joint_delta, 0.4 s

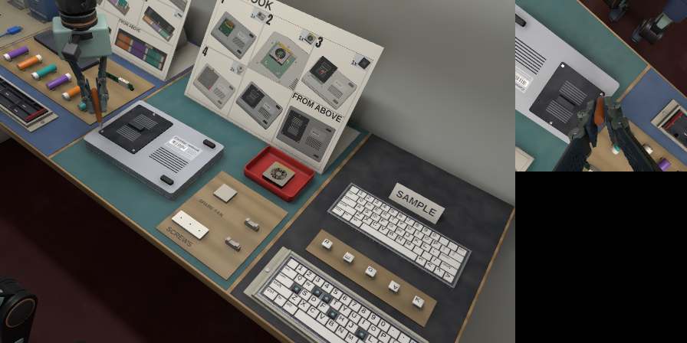R joints -43 35 -38 112 27 45 114, 460 85 109, -3 -4 -100, -82 57 0, 11. Torso joints 371. Base. Camera 21 -596 739, 59 35 -73, 59 -80 9

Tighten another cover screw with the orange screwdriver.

R448524425494557535736495 B500500500
